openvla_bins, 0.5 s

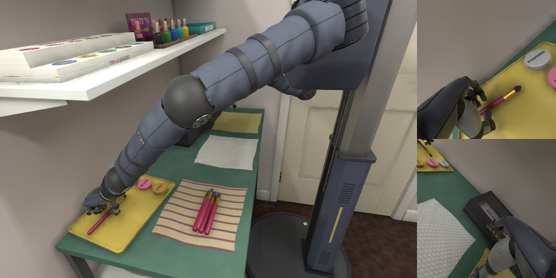R 70 -141 1053, 6 86 50, -99 0 10, 96, tips 15 -12 123, 21 106 124, 4 106 125, -13 107 122, -28 104 102. L -326 237 721, -4 85 53, 93 23 -30, 9, tips 17 -30 107, 18 -65 108, 6 -43 74, -10 -40 66, -21 -39 60. Base. Camera 1021, -6 -86 -50

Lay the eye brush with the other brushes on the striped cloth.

128 128 128 128 128 128 255 128 128 128 128 128 128 128 128 128 128 128 128 128 128 128 128 135 132 127 129 127 26 128 128 128 128 128 128 128 128 128 128 128 128 128 128 128 128 128 128
